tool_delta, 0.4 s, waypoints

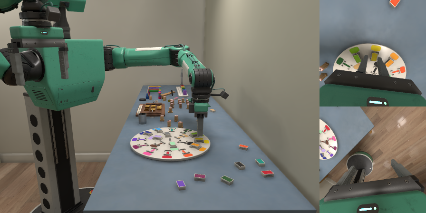R -294 78 605, 0 100 0, -53 0 -85, 110. L 153 333 883, 0 100 0, -13 0 -99, 30. Base. Camera 387, 0 25 97, 100 1 0

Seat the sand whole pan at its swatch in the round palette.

R500499499500500500500 L527359479500500535500 B500500500
